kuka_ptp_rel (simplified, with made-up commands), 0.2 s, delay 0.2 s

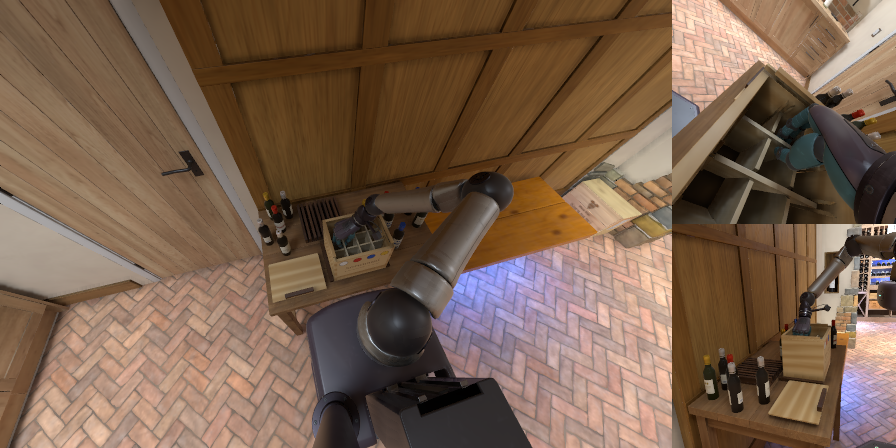R joints 56 81 47 99 -28 36 -99, 442 -15 147, 0 3 -100, -1 100 3, 1, tips 15 38 124, 23 54 126, 7 54 126, -10 42 56, -22 42 51. Torso joints 878. Base. Camera 10 134 991, 53 -14 -84, -26 -97 0

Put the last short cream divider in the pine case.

PTP_REL {A1 0.04, A2 -0.03, A3 0.00, A4 0.08, A5 -0.01, A6 -0.04, A7 0.00}
GRIP(8.4)
SET_thumb({thumb_x 0.9, thumb_y -4.8, thumb_z 0.1})
SET_index({index_x 0.4, index_y 5.3, index_z 0.2})
SET_middle({middle_x -0.3, middle_y 4.3, middle_z -0.7})
